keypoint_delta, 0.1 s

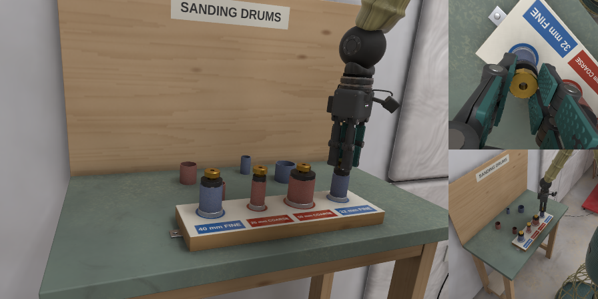R 272 194 681, -1 100 -1, -69 -1 -72, 25. Camera 1180, 1 27 96, 100 -5 0

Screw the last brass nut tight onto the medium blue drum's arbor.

R499500500511500513490501491
